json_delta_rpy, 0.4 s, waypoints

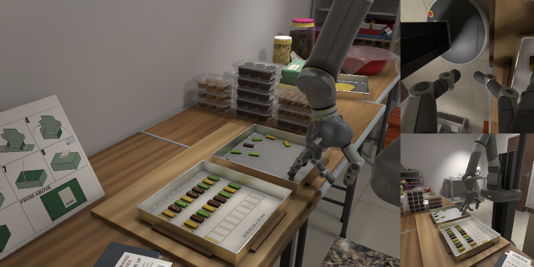R 277 20 67, -28 -13 -95, 96 -5 -27, 26, tips 0 -26 176, 30 124 157, 0 23 178, -30 124 157. Camera -60 897 608, 63 -65 -43, -72 -69 -1

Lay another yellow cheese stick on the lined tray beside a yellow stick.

{"arm": {"position": {"x": 47.4, "y": 6.9, "z": 18.4}, "rotation": {"roll": 2.9, "pitch": -6.5, "yaw": -26.7}, "thumb": {"thumb_x": 0.0, "thumb_y": -0.1, "thumb_z": 0.0}, "index": {"index_x": 0.0, "index_y": 1.0, "index_z": 0.0}, "middle": {"middle_x": 0.0, "middle_y": -0.2, "middle_z": -0.1}, "ring": {"ring_x": 0.0, "ring_y": 0.3, "ring_z": -0.3}}}
